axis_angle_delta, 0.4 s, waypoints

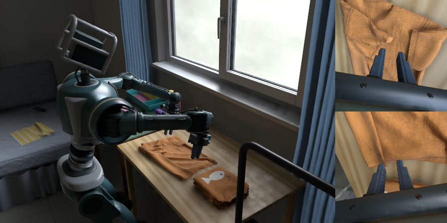R 464 -160 824, -30 0 -95, 95 13 -30, 22. L 474 119 830, -27 0 -96, 96 -4 -27, 22. Base. Camera -271 -1196 1674, 45 79 -42, 86 -52 -5

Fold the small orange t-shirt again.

right position: 0.7 0.0 0.0; rotation: -0.03 -1.00 0.02 1.3; gripper: 3.6
left position: 0.5 0.1 -0.1; rotation: 0.12 -0.70 0.70 1.1; gripper: 4.0
base: 0.0 0.0 0.0
